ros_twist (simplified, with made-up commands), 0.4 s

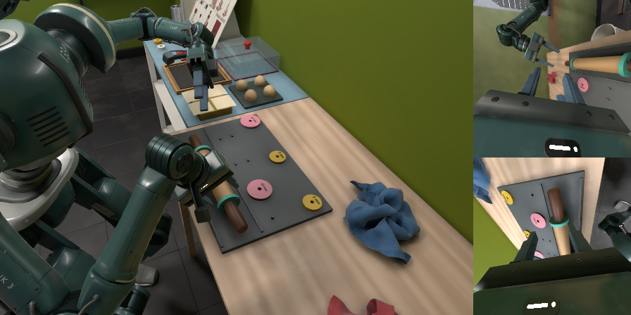R 446 -45 138, 30 39 -87, -75 -47 -47, 60. L 366 158 236, 18 -91 -37, 9 39 -92, 44. Base. Camera 530 -461 655, -9 71 -70, 99 13 1

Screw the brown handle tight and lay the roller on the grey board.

finished: true
